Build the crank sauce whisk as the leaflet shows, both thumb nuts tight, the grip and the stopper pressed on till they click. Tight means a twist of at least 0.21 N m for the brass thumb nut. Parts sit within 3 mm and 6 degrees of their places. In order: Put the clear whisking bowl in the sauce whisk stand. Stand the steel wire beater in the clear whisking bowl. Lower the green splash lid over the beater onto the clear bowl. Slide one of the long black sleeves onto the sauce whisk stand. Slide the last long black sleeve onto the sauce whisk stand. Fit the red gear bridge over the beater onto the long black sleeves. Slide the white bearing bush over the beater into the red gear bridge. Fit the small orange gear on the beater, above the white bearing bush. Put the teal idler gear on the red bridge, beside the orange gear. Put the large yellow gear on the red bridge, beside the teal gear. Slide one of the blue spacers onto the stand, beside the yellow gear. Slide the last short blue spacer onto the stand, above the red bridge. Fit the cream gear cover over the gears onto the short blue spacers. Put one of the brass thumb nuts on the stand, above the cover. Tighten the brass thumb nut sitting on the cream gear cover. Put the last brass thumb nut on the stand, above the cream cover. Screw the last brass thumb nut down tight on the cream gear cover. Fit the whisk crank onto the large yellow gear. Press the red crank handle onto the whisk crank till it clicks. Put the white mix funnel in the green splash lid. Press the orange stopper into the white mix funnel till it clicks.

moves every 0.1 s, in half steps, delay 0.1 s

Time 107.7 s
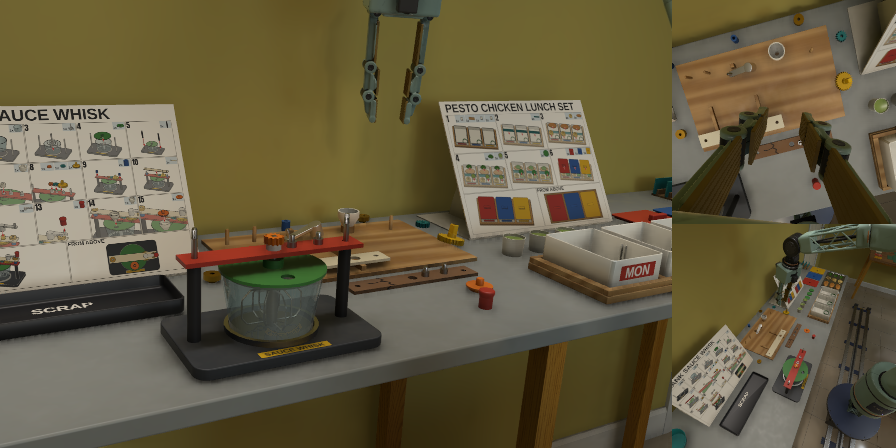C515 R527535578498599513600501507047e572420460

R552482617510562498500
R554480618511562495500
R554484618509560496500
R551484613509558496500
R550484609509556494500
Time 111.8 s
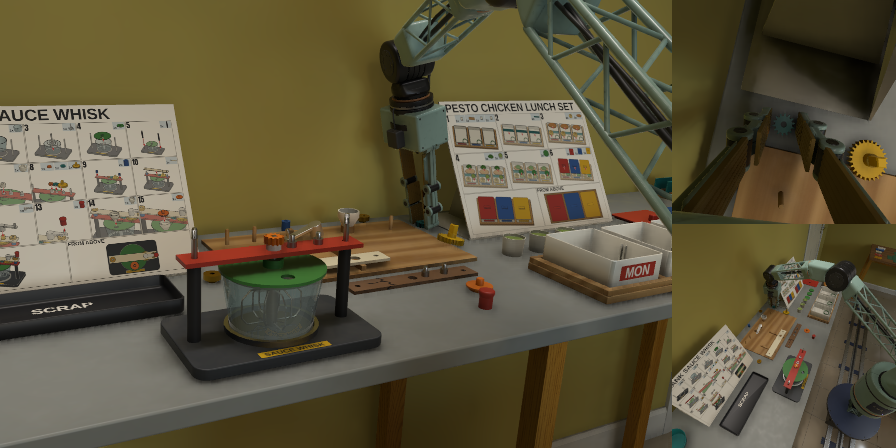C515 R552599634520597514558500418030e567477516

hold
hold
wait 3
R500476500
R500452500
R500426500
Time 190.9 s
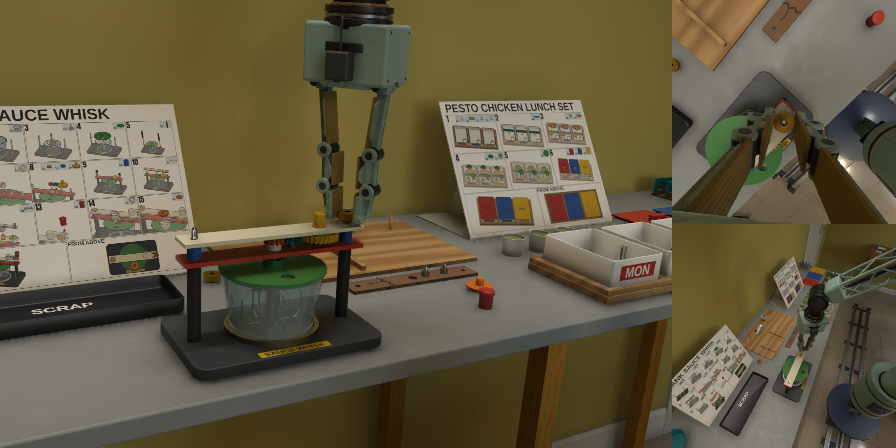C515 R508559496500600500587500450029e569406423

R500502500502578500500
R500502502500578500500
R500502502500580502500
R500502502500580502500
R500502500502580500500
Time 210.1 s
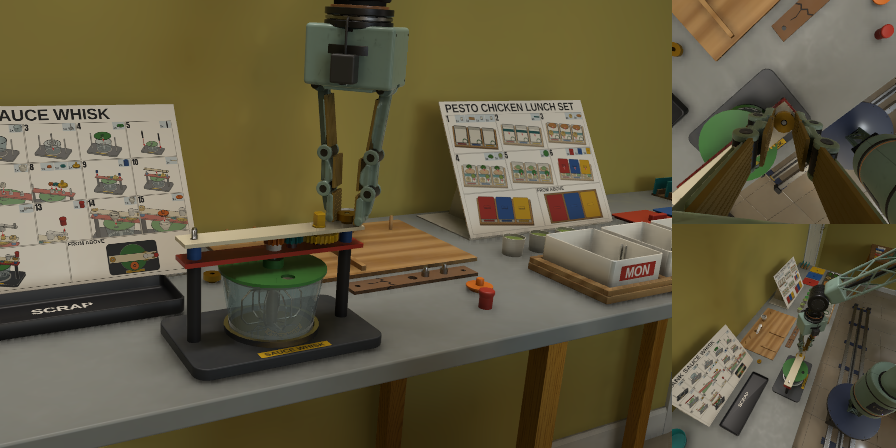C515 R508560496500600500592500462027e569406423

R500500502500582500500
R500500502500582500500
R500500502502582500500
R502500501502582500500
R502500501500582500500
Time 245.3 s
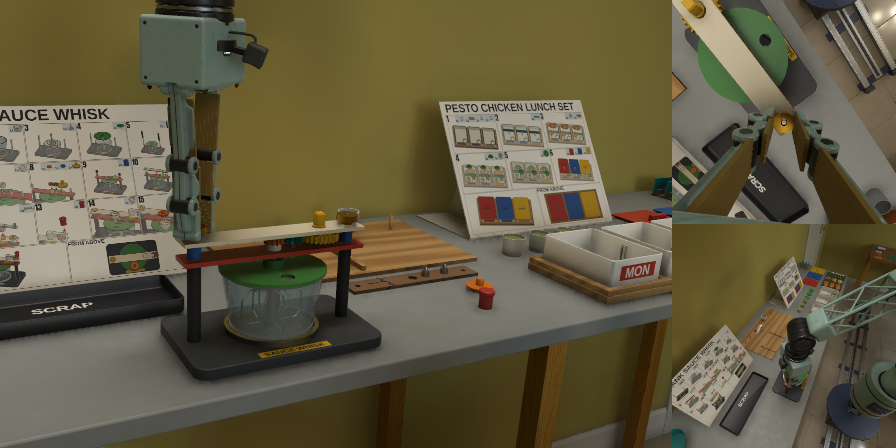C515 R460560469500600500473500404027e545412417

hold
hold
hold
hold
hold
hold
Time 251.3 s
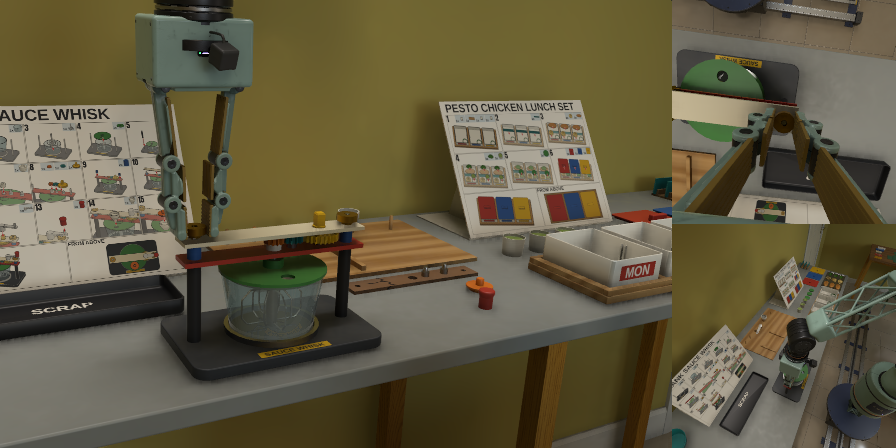C515 R460560469500600500410500456027e545412417

R500500500498576500500
R500500500500582500500
R500500500500582500500
R500500500500582500500
R500500500500582500500
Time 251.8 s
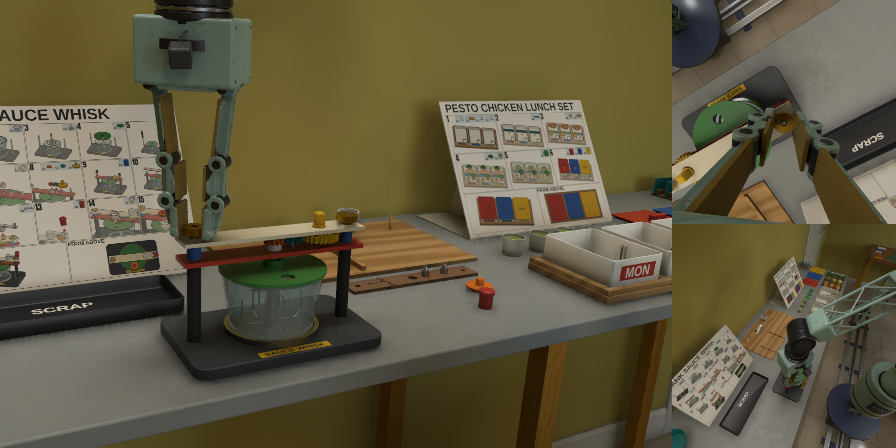C515 R460560469500600500402500522027e545412417

R500500500500582500500
R500500500500582502500
R500500500500582500500
R500500500500580500500
R500500500500582500500
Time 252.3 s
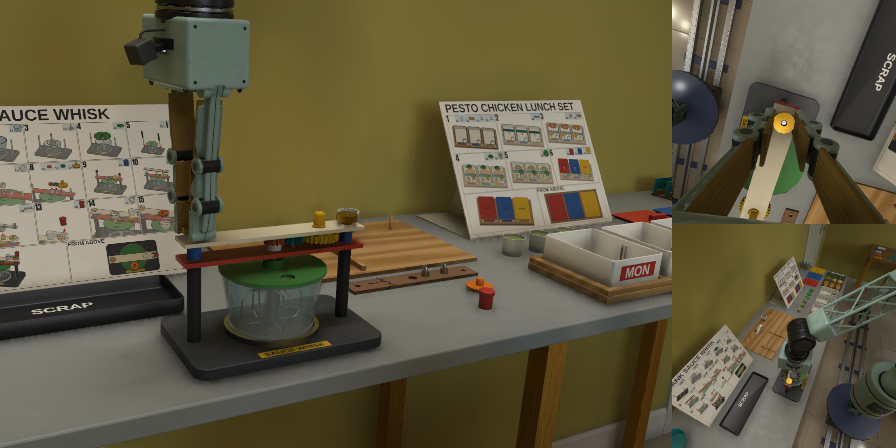C515 R460560469500600500450500587027e545412417

R500500500500582500500
R500500500500582500500
R500500500500582500500
R500500500500582500500
R500500500500582500500
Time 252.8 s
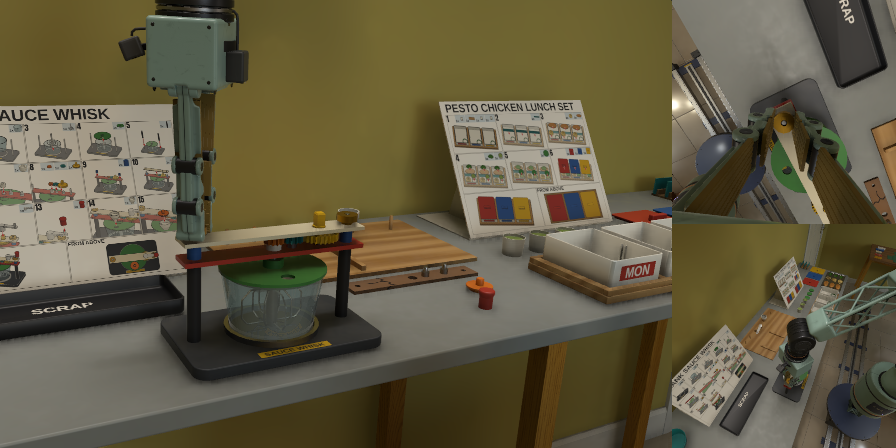C515 R460560469500600500515500599027e545412417

R500500500500582500500
R500500500500582500500
R500500500500582500500
R500500502500582500500
R500500502500580500500
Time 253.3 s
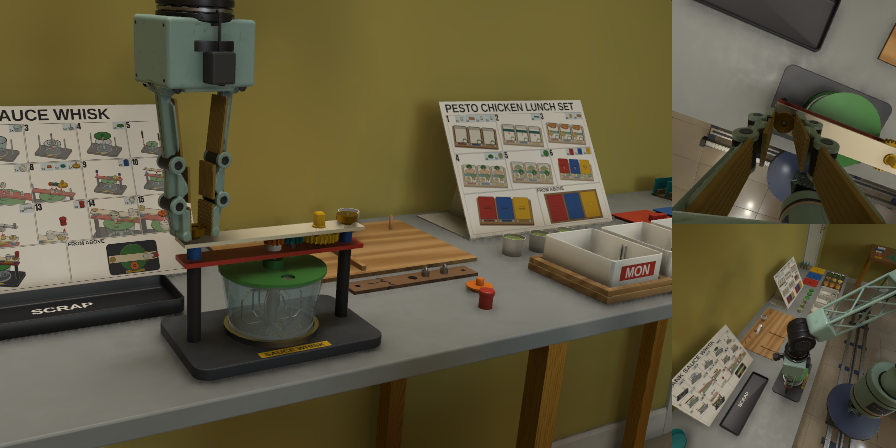C515 R460560469500600500583500556027e545412417

R500500500500580500500
R500500500500582500500
R500500500500582500500
R500500502500582500500
R500500502500582500500
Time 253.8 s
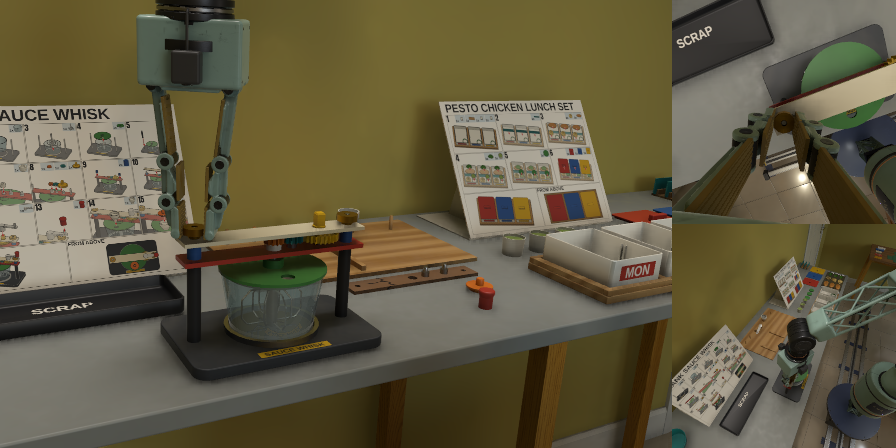C515 R460560469500600500600500493027e545412417

R500500502500582500500
R500500500500582500500
R500500500500582500500
R500500502500582500500
R500500502500582500500
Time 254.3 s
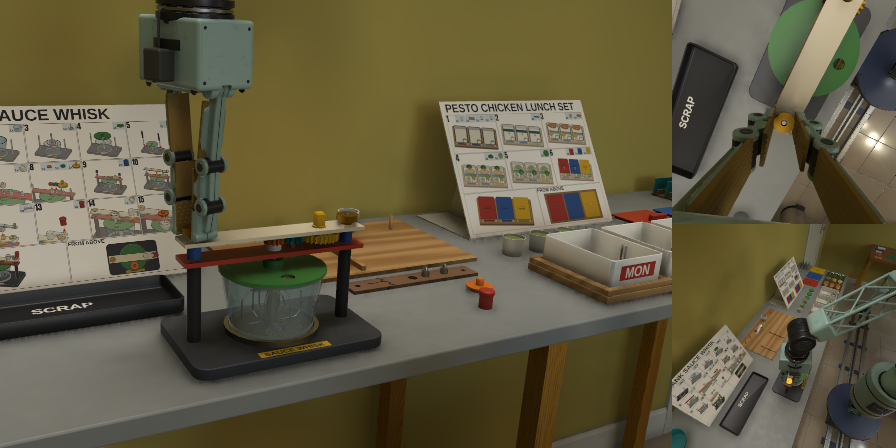C515 R460560469500600500568500427027e545412417

R500500502500582500500
R500500500500582500500
R500500500500580500500
R500500502500570500500
R500500502500558500500
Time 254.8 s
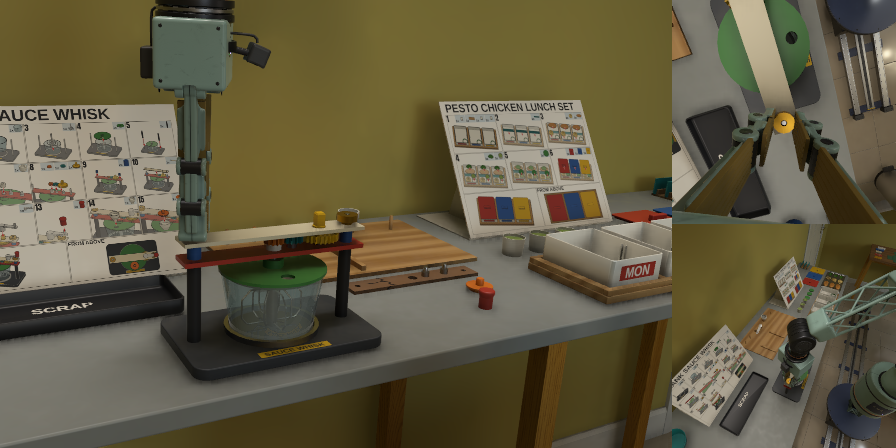C515 R460560469500600500501500400027e545412417

R500500502500534500500
hold
hold
R500500500500500500500
hold
hold
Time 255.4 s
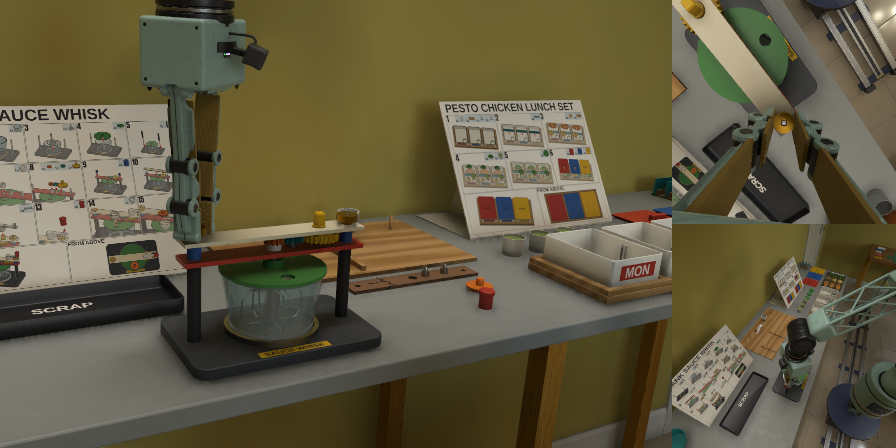C515 R460560469500600500473500404027e545412417

R500500502500498500510
R500500502500498500508
hold
hold
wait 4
R500500500500478500500
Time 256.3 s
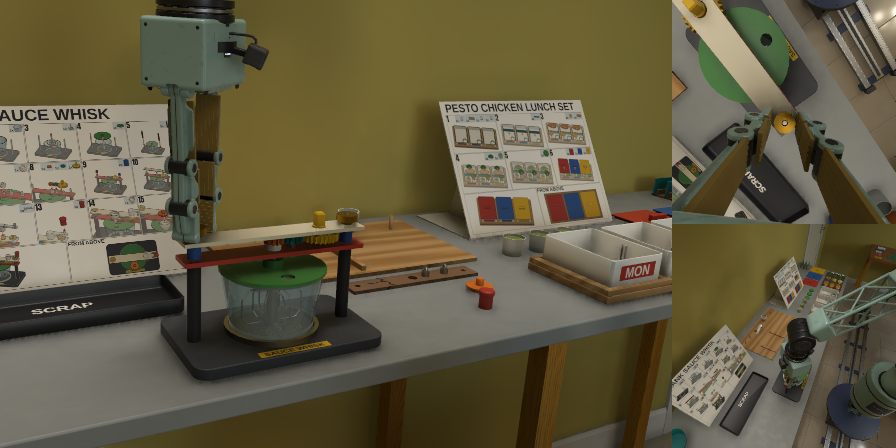C515 R460560469500600500474500404035e545412417

R500500500500454500500
R500500500500434500500
R500500500500422500500
R500500500500418500500
R500500500500418500500
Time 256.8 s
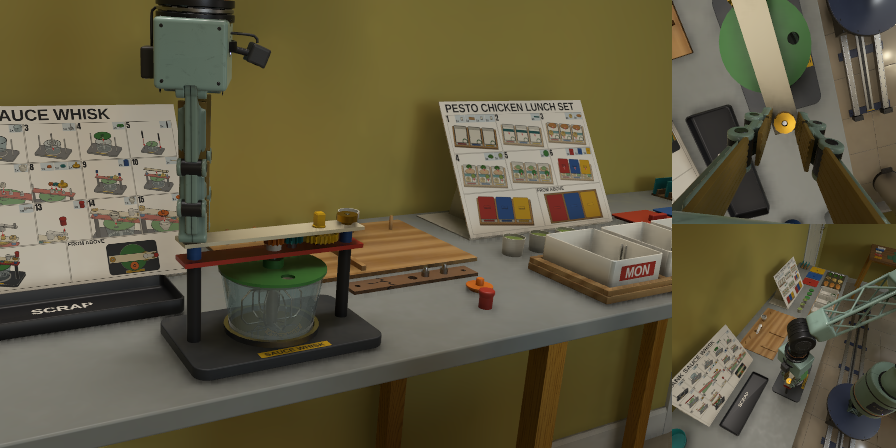C515 R460560469500600500517500401035e545412417

R500500500500418500500
R500500500500418500500
R500500500500418500500
R500500500500420500500
R500500500500420500500
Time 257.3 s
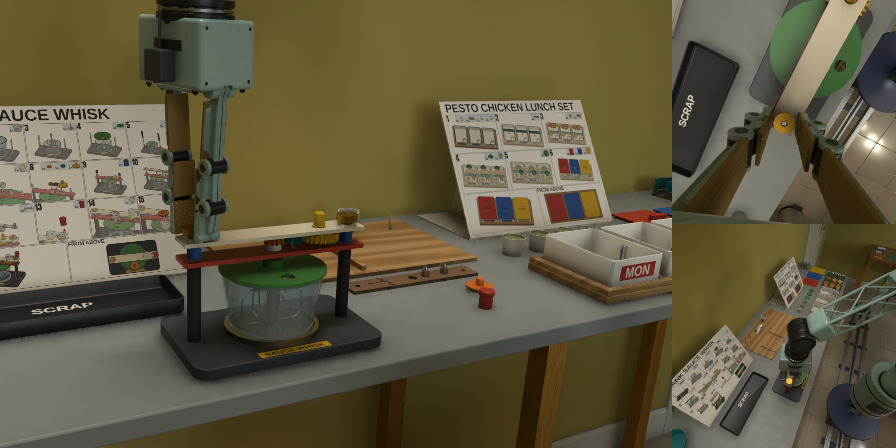C515 R460560469500600500580500440035e545412417

R500500500500418500500
R500500500500418500500
R500500500500418500500
R500500500500418500500
R500500500502418500500
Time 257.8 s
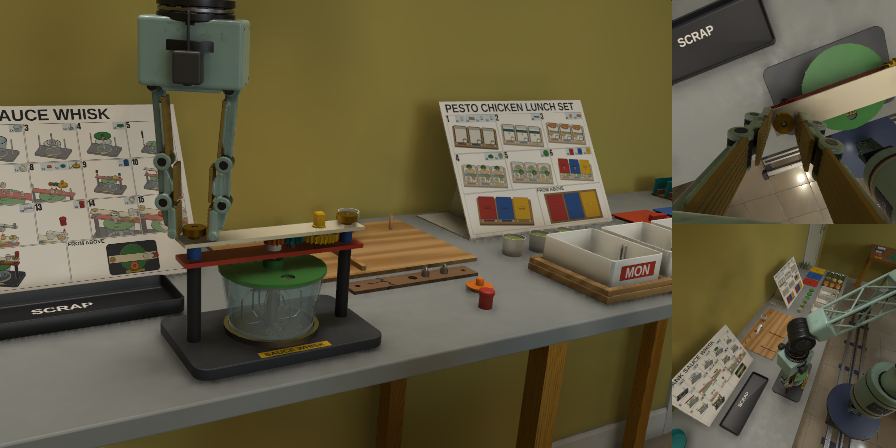C515 R460560469500600500600500509035e545412417

R500500500502418500500
R500500498500418500500
R500500500500420500500
R500500500500420500500
R500500500500418500500
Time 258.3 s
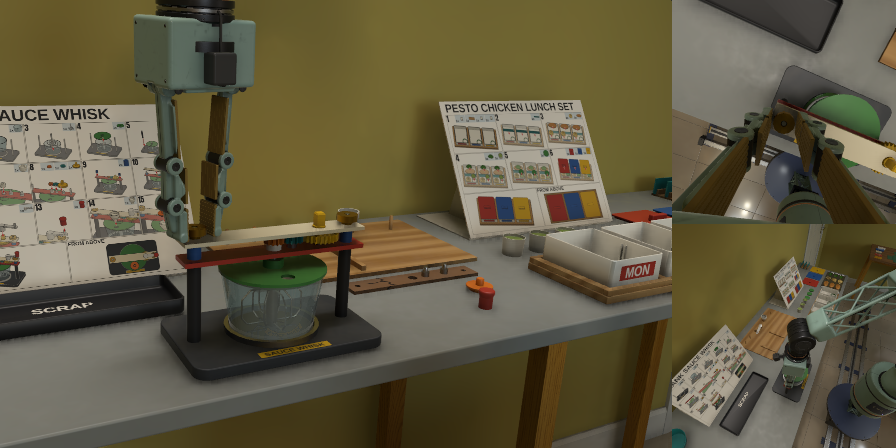C515 R460560469500600500567500575035e545412417

R500500500500418500500
R500500500500418500500
R500500500500418500500
R500500500500418500500
R502500500500418500500
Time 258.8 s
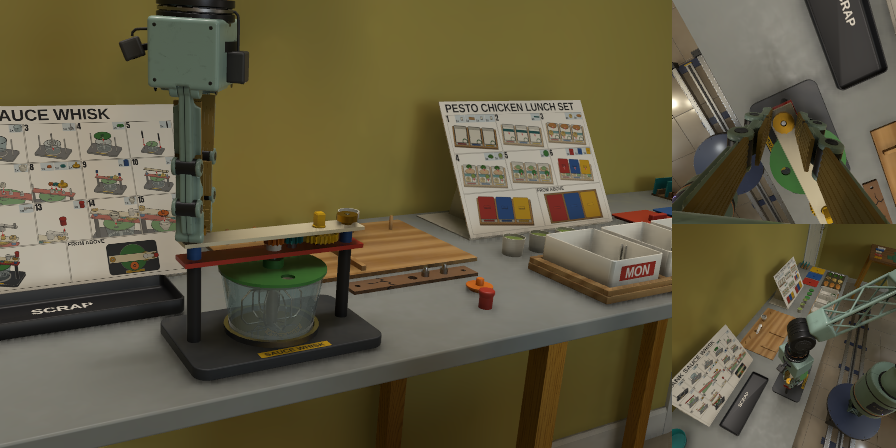C515 R460560469500600500498500600035e545412417

R500500500502420500500
R500500500502420500500
R500500500500418500500
R500500500500418500500
R500500500500418500500
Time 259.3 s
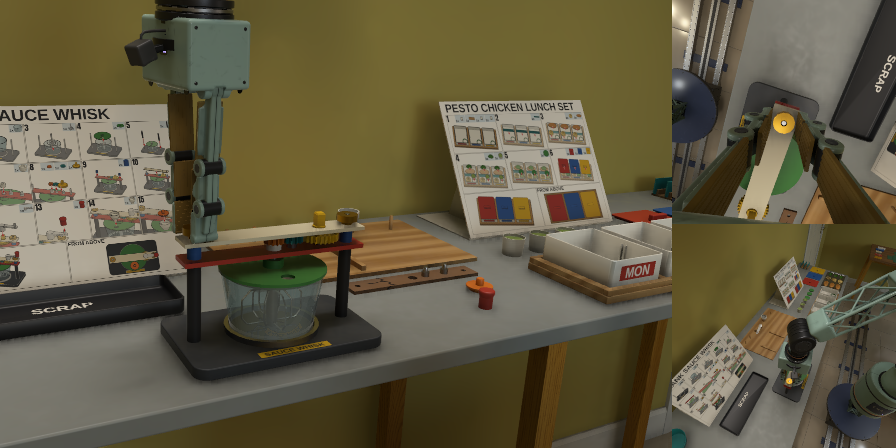C515 R460560469500600500431500572035e545412417

R500500500500418500500
R500500502500418500500
R500500500500420500500
R500500498500420500500
R500500500500420500500
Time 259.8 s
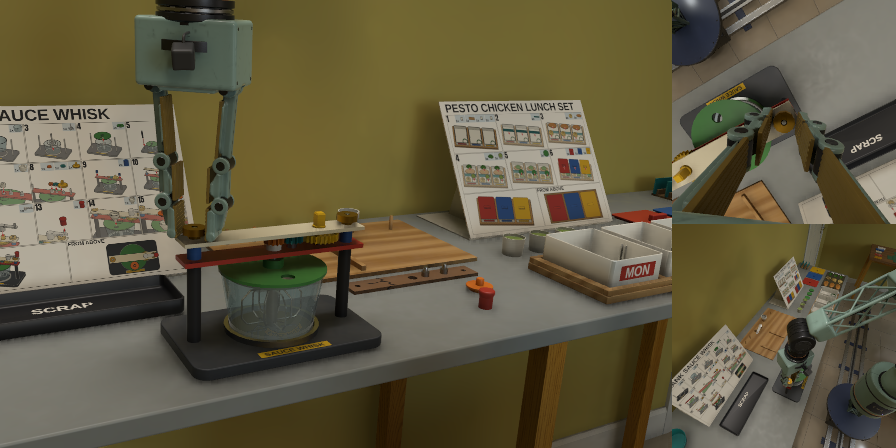C515 R460560469500600500400500506035e545412417

R500500500500428500500
R500500500500442500500
R500500500500466500500
hold
hold
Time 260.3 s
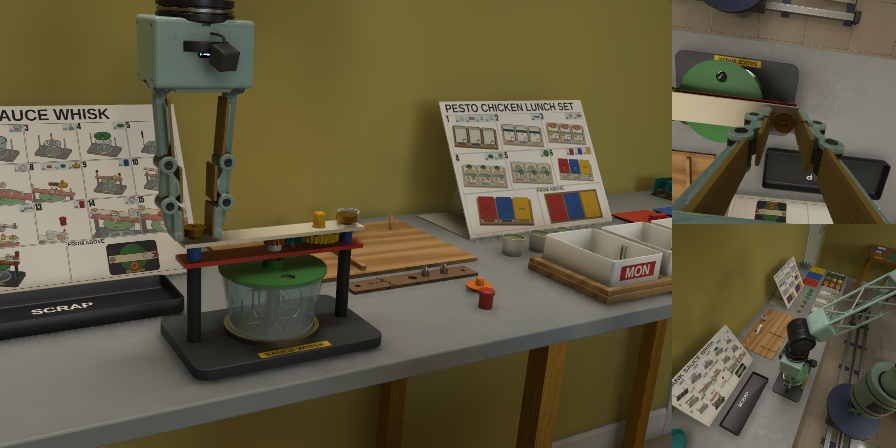C515 R460560469500600500413500451035e545412417

hold
R500500500500500500465
hold
hold
hold
hold
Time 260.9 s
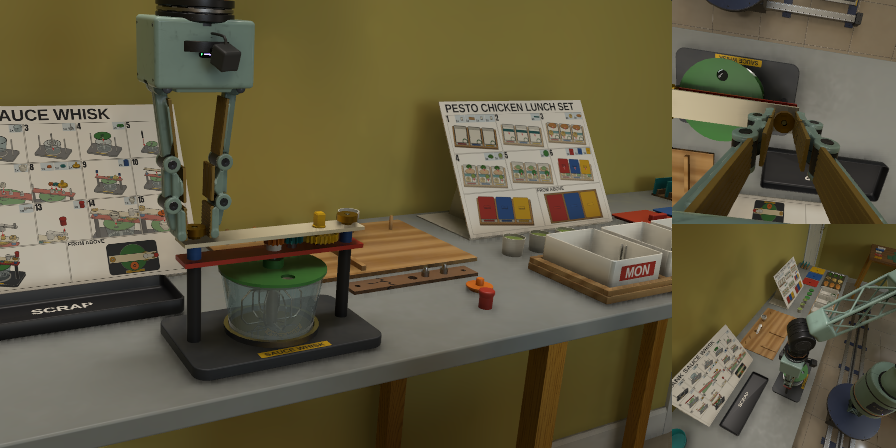C515 R460560469500600500413500450027e545412417

hold
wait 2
R500500500500524500500
R500498500500548500500
R500498500500566500500
R500498500500576500500
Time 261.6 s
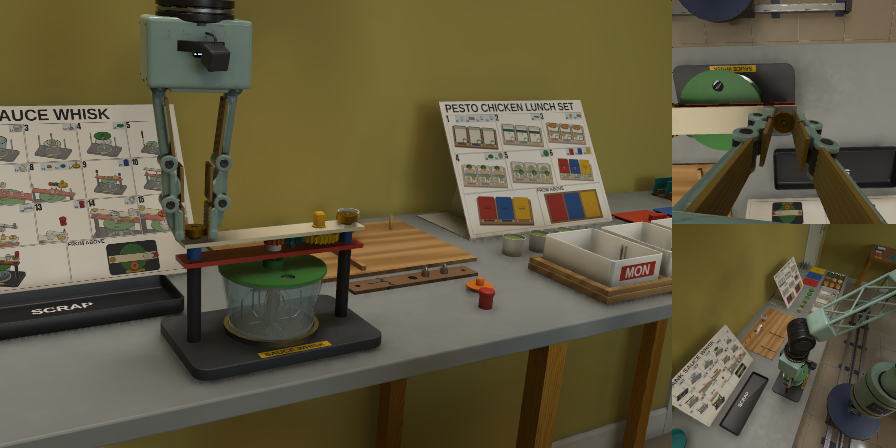C515 R460560469500600500404500471027e545412417

R500498500500582500500
R500498500500582500500
R500498500500582500500
R500498500500582500500
R500500500500582500500
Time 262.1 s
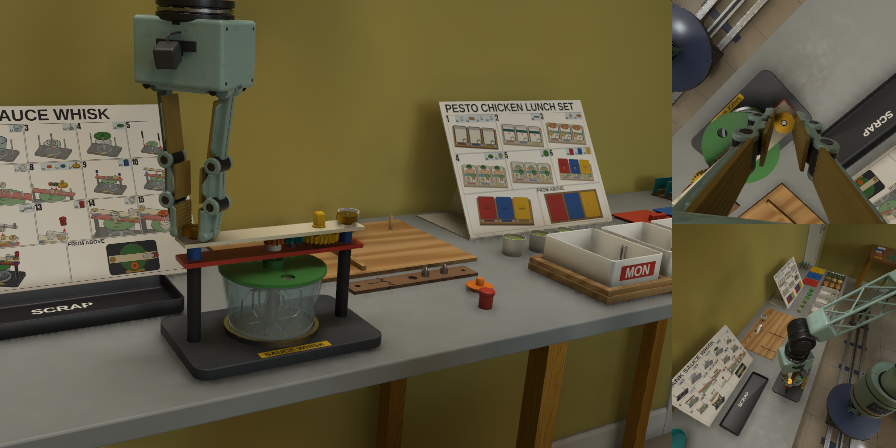C515 R460560469500600500410500543027e545412417

R500500500500582500500
R500500500500582500500
R500500500500582500500
R500500500500582500500
R500500500500582500500
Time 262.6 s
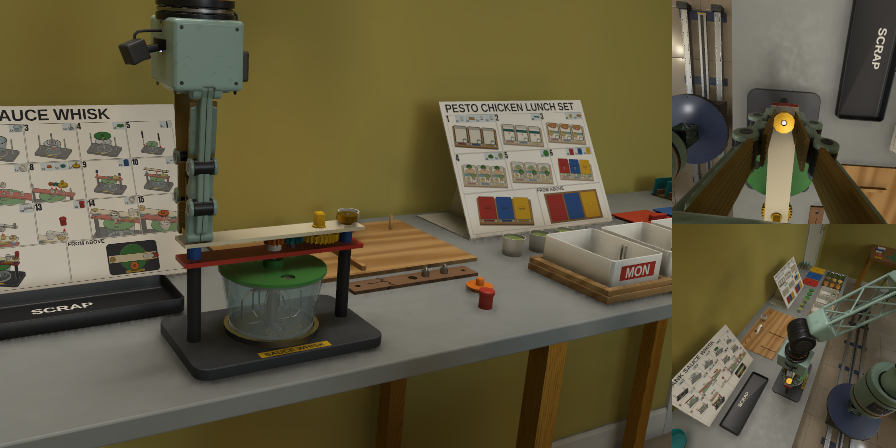C515 R460560469500600500463500593027e545412417

R500500500500582500500
R500500500500580500500
R500500500500582500500
R500500500500582500500
R500500500500582500500
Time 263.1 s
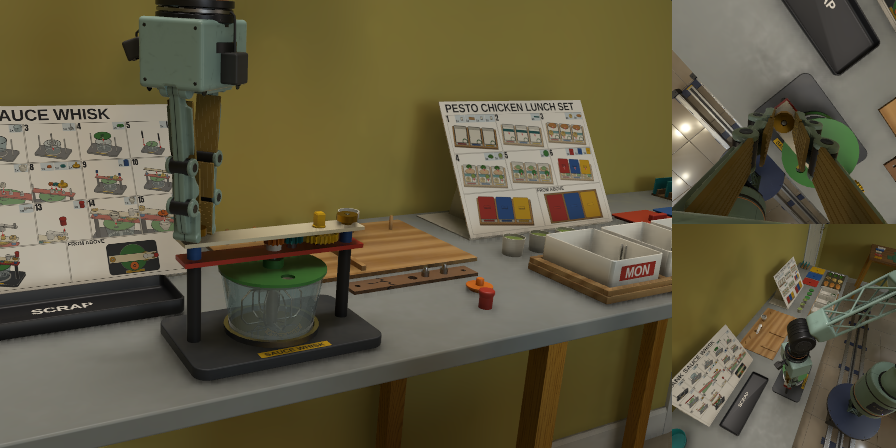C515 R460560469500600500537500593027e545412417

R500500500500582500500
R500500500500582500500
R500500502500582500500
R500500502500582500500
R500500502500582500500
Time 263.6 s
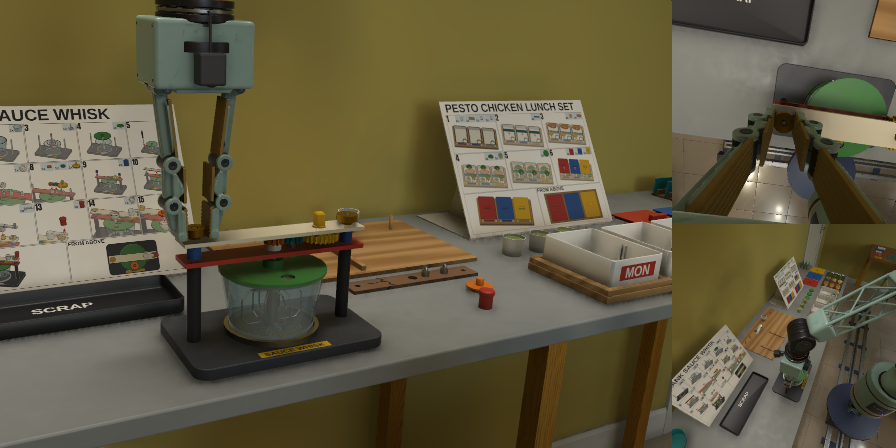C515 R460560469500600500590500543027e545412417

R500500500500582500500
R500500502500582500500
R500500502500582500500
R500500502500582500500
R500500502500580500500
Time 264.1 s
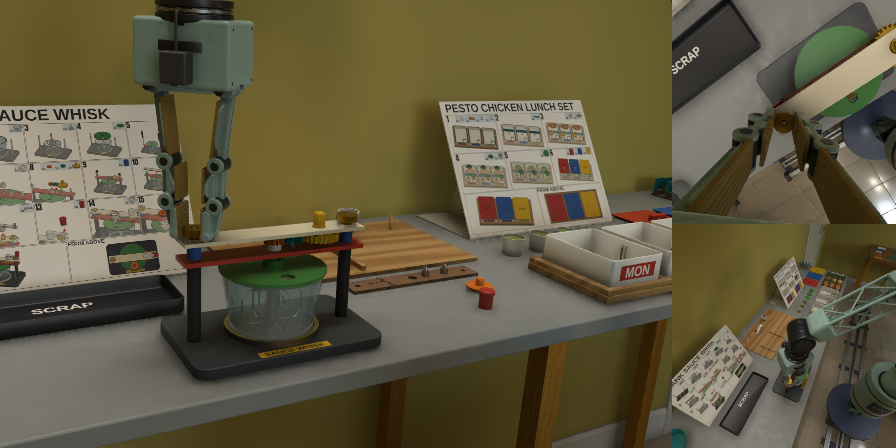C515 R460560469500600500595500470027e545412417

R500500502500580500500
R500500502500582500500
R500500502500582500500
R500500502500582500500
R500500502500582500500
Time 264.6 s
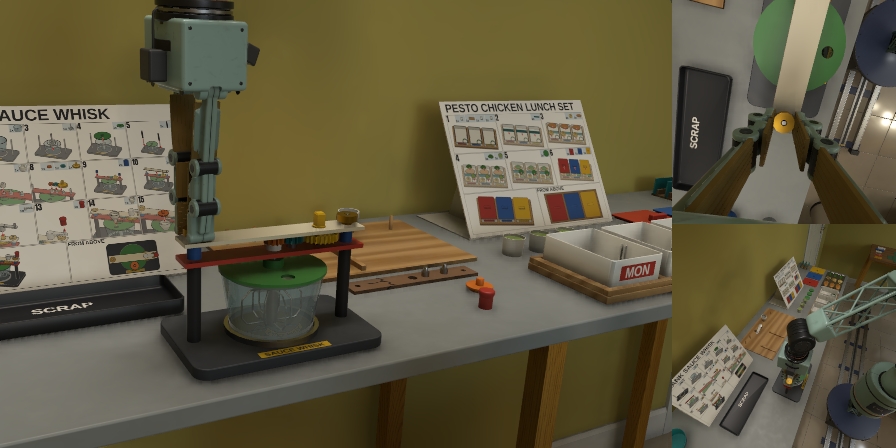C515 R460560469500600500550500414027e545412417

R500500502500582500500
R500500502500580500500
R500500500500572500500
R500500500500560500500
R500500500500534500500
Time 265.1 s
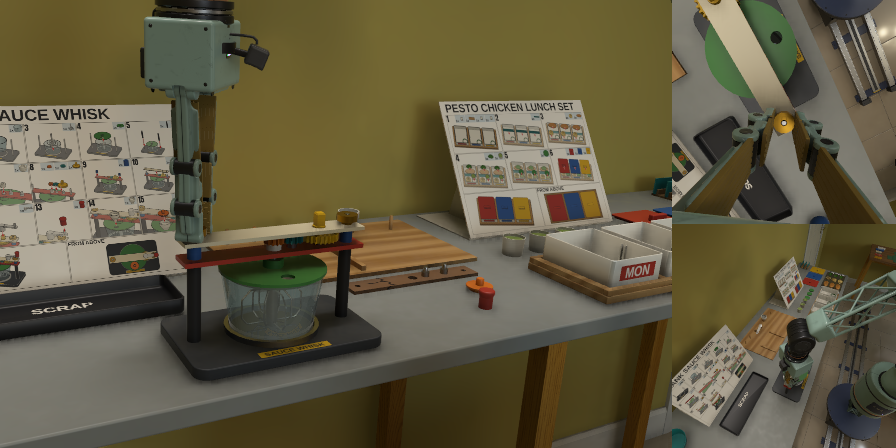C515 R460560469500600500483500402027e545412417

R502500501500512500500
hold
hold
R500500500500500500510
R500500500500500500508
hold
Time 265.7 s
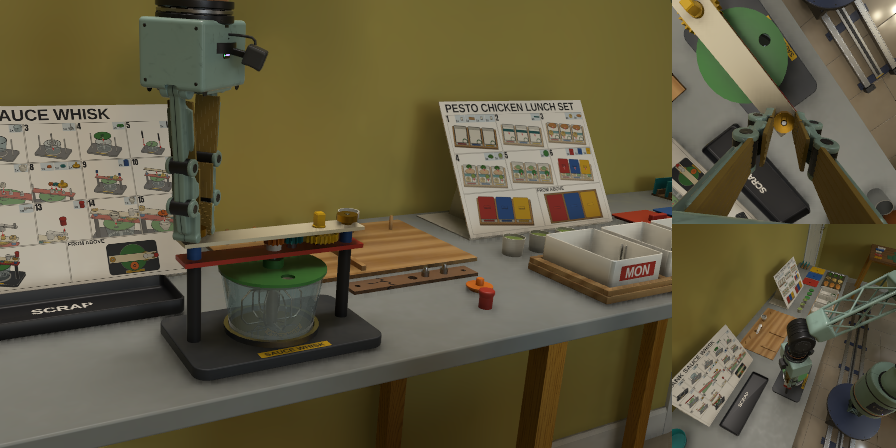C515 R460560469500600500472500404028e545412417

hold
hold
hold
R500500500500478500500
R500500500500454500500
R500500500500436500500
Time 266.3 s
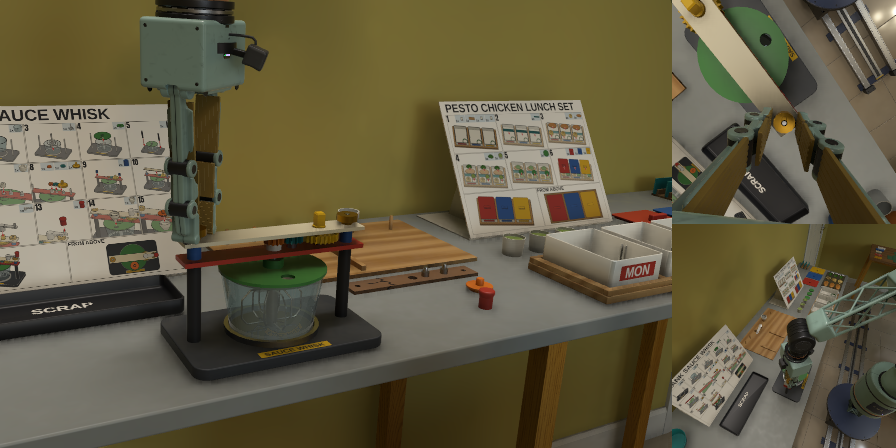C515 R460560469500600500478500403035e545412417

R500500500500426500500
R500500500500422500500
R500500500500422500500
R500500500500422500500
R500500500500420500500
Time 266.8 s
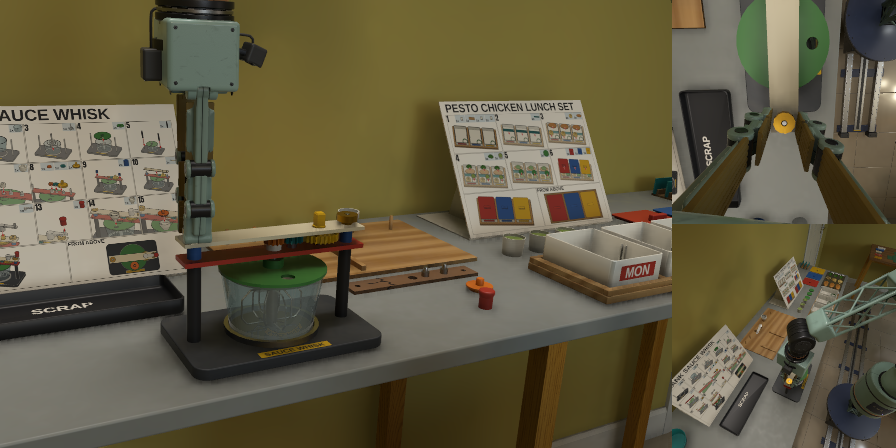C515 R460560469500600500542500409035e545412417

R500500500500420500500
R500500500500422500500
R500500500500422500500
R500500500500422500500
R500500500500422500500
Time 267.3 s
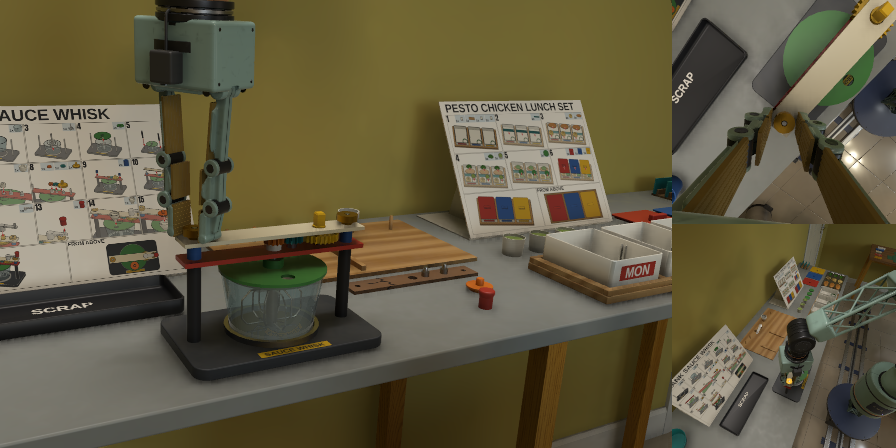C515 R460560469500600500591500459035e545412417

R500500500500422500500
R500500500500422500500
R500500500500422500500
R500500500500420500500
R500500500500420500500
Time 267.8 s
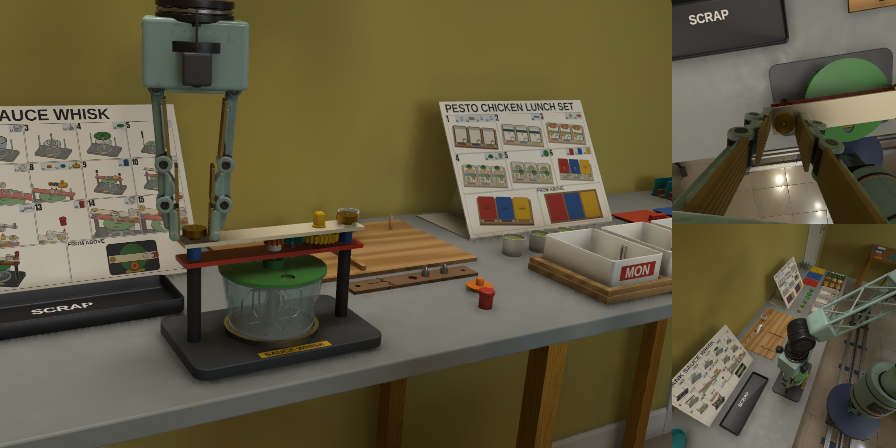C515 R460560469500600500596500529035e545412417

R500500500500422500500
R500500500500422500500
R500500500500422500500
R500500500500422500500
R500500500500422500500
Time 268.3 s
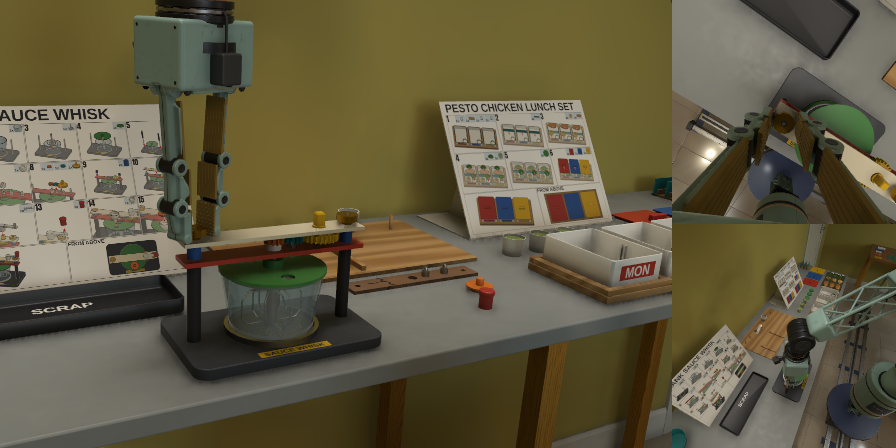C515 R460560469500600500546500589035e545412417

R502500500500422500500
R500500500500420500500
R500500500500420500500
R500500500500422500500
R500500500500422500500
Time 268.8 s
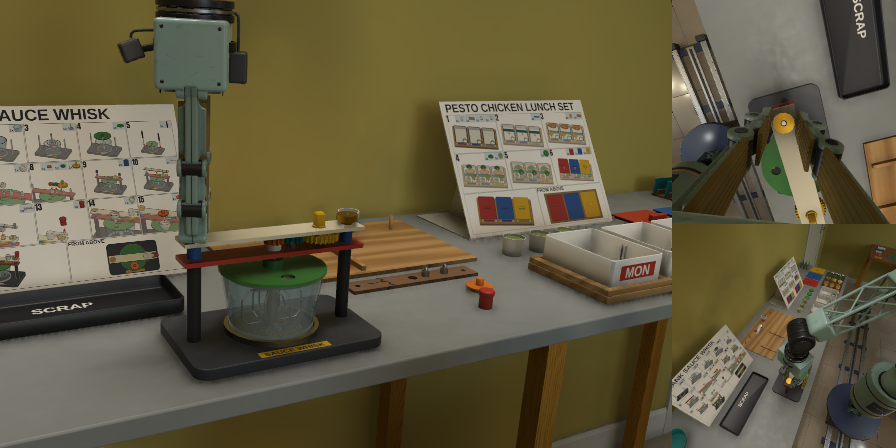C515 R460560469500600500475500597035e545412417

R500500500500422500500
R500500500500422500500
R500500500500422502500
R500500500500422502500
R500500500500432500500
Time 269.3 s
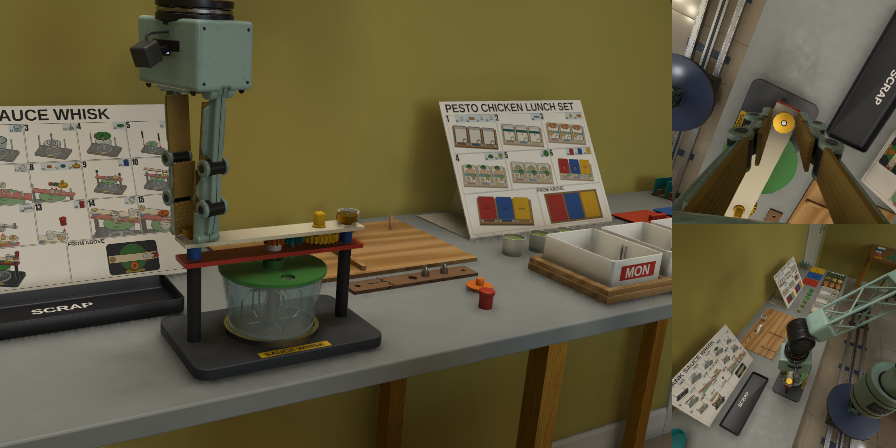C515 R460560469500600500422500563035e545412417

R500500500500446500500
R500500500500468500500
hold
hold
hold
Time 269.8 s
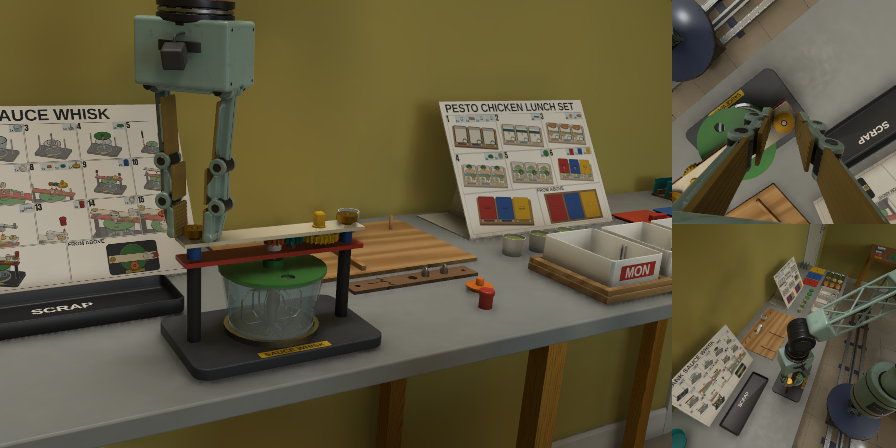C515 R460560469500600500404500527035e545412417

R500500500500500500465
hold
hold
hold
hold
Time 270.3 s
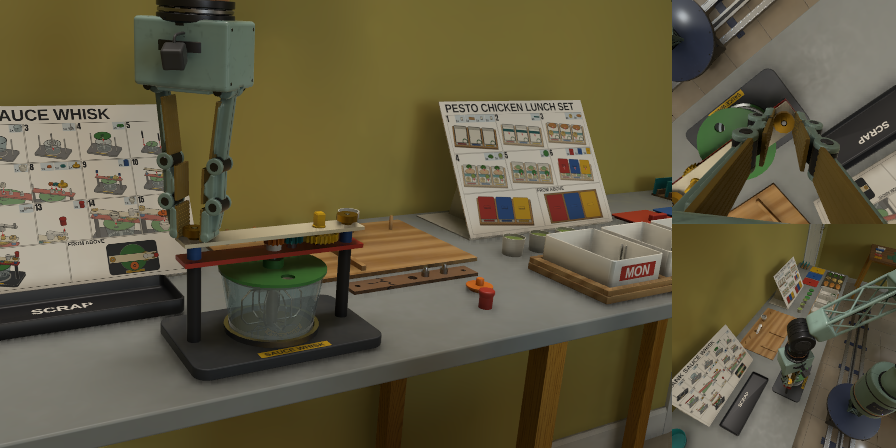C515 R460560469500600500404500527027e545412417

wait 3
R500500500500524500500
R500500500500548500500
R500498500500568500500
R500498500500578500500
R500500500500582500500
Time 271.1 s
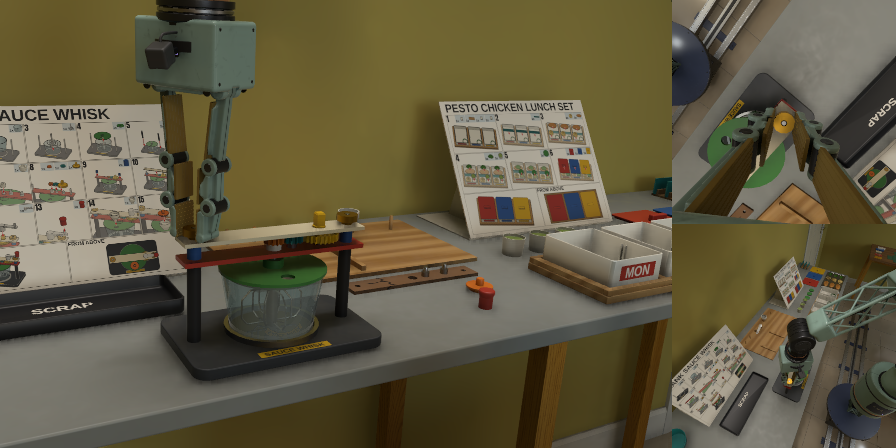C515 R460560469500600500416500554027e545412417

R500500500500582500500
R500500500500582500500
R500500500500584500500
R500500500500584500500
R500500500500582500500
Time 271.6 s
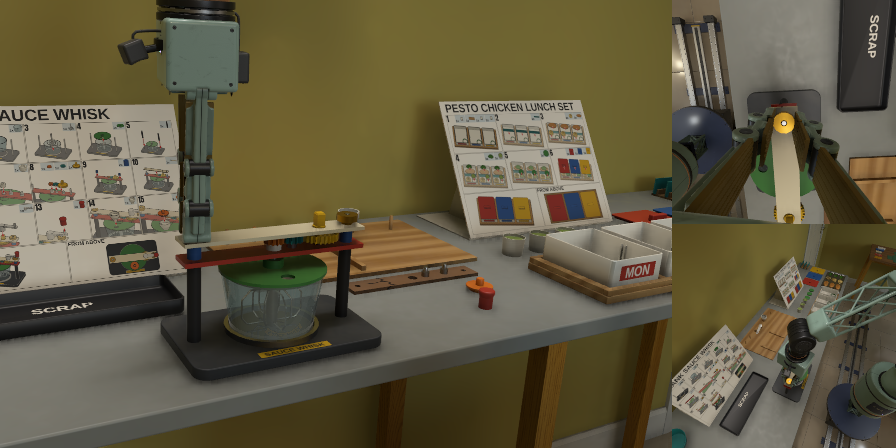C515 R460560469500600500476500597027e545412417

R500500500500582500500
R500500500500582500500
R500500500500582500500
R500500500500582500500
R500500500500584500500
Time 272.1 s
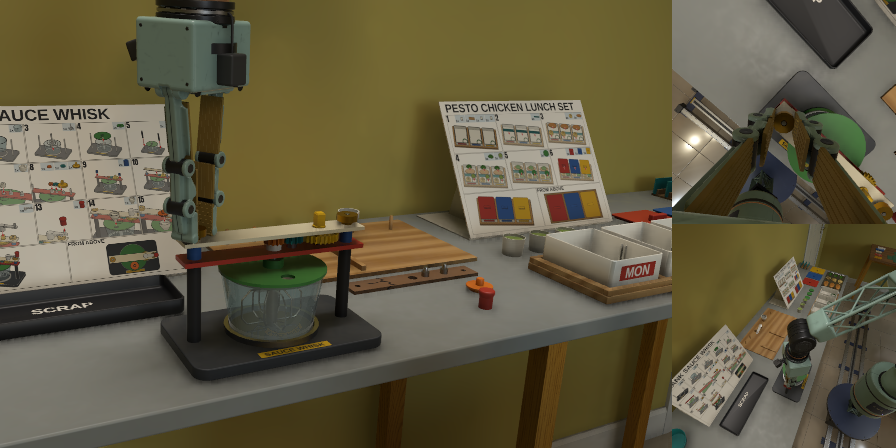C515 R460560469500600500549500587027e545412417

R500500500500584500500
R500500500500582500500
R500500500500582500500
R500500500500584500500
R500500500500584500500
